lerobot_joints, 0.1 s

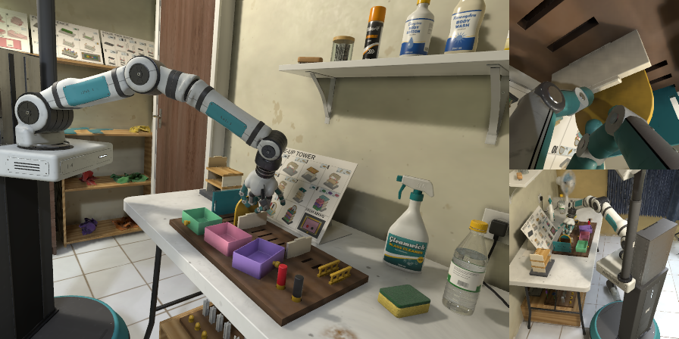R joints 5 61 57 27 74 -148, 730 45 834, -13 45 -89, -64 64 42, 23, tips 0 -15 147, -20 7 93, 13 18 147, -13 18 147, -98 -32 140. Torso joints 611. Base. Camera 730 -898 1153, -1 98 -20, 99 3 10
{"j1.pos": 5.5, "j2.pos": 61.1, "j3.pos": 56.9, "j4.pos": 26.7, "j5.pos": 74.4, "j6.pos": -147.8, "grip.pos": 15, "thumb_x.pos": 0.0, "thumb_y.pos": -14.6, "thumb_z.pos": 147.0, "index_x.pos": -19.9, "index_y.pos": 6.8, "index_z.pos": 92.9, "middle_x.pos": 12.8, "middle_y.pos": 18.0, "middle_z.pos": 147.1, "ring_x.pos": -13.2, "ring_y.pos": 18.2, "ring_z.pos": 147.1, "little_x.pos": -98.0, "little_y.pos": -31.7, "little_z.pos": 140.2, "t1.pos": 611.3, "forward.pos": 0.0, "left.pos": 0.0, "turn_left.pos": 0.0}

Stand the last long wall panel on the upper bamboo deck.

{"j1.pos": 5.3, "j2.pos": 61.4, "j3.pos": 57.3, "j4.pos": 26.5, "j5.pos": 73.4, "j6.pos": -147.9, "grip.pos": 15, "thumb_x.pos": 0.0, "thumb_y.pos": -15.0, "thumb_z.pos": 146.3, "index_x.pos": -20.0, "index_y.pos": 6.8, "index_z.pos": 93.5, "middle_x.pos": 12.8, "middle_y.pos": 18.1, "middle_z.pos": 147.1, "ring_x.pos": -13.1, "ring_y.pos": 17.9, "ring_z.pos": 147.0, "little_x.pos": -97.9, "little_y.pos": -31.7, "little_z.pos": 140.2, "t1.pos": 611.3, "forward.pos": 0.1, "left.pos": -0.1, "turn_left.pos": 0.0}
